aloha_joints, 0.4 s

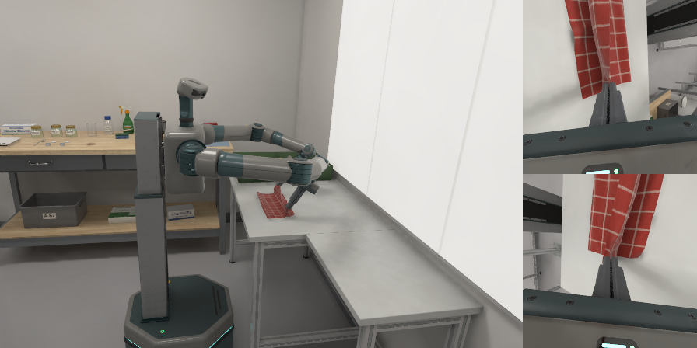R joints 90 25 -98 85 118 -94 -30, 541 -102 842, -51 7 -86, 86 -1 -51, 2. L joints 88 28 -101 70 122 -107 -46, 569 205 844, -66 -6 -75, -75 0 66, 2. Torso joints 610. Base. Camera 43 -1658 1536, 21 93 -31, 98 -21 4
[1.539, 0.493, -1.754, 1.215, 2.135, -1.870, -0.803, 0.01, 1.563, 0.439, -1.716, 1.489, 2.066, -1.633, -0.516, 0.01, 0.610, 0.000, 0.000, 0.000]

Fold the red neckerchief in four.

[1.621, 0.613, -1.726, 1.501, 2.136, -1.782, -0.652, 0.00, 1.652, 0.525, -1.698, 1.778, 2.020, -1.535, -0.331, 0.00, 0.611, 0.000, 0.000, 0.000]
